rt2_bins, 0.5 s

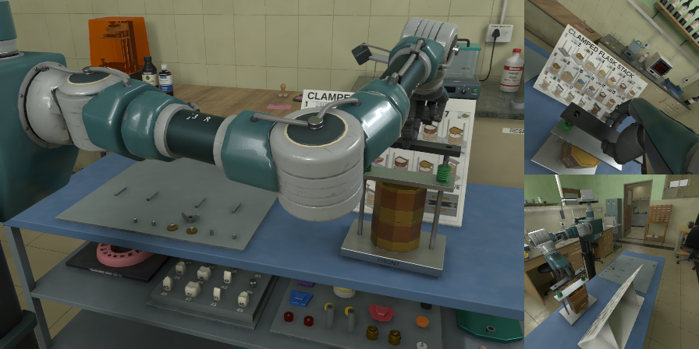R 388 -598 1107, 4 3 -100, 99 -11 4, 24, tips 15 28 124, 24 66 125, 7 67 125, -10 42 56, -22 41 51. Base. Camera -450 -585 1397, 86 29 -41, 31 -95 -2

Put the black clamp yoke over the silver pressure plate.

0 128 128 123 128 128 128 229 128 128 128 128 128 128 128 128 128 128 128 128 128 128 128 128 128 128
